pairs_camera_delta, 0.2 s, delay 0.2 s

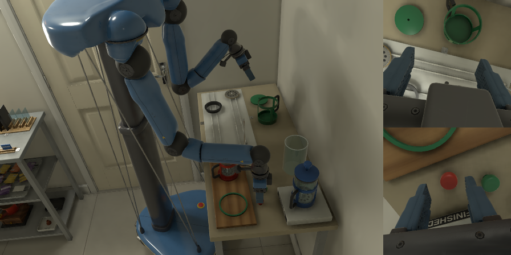R 275 273 1325, 12 77 63, 15 -64 75, 49. L 287 -274 1628, 52 61 60, 11 65 -75, 88. Base. Camera 1136, -12 -77 -63

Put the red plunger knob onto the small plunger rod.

R: position x=+7 y=+21 z=+19 rotation rx=+0.0 ry=+0.0 rz=+0.1 | L: position x=+0 y=+0 z=+0 rotation rx=+0.1 ry=+0.0 rz=+0.0 | base forward=+0 left=+0 turn_left=+0.0
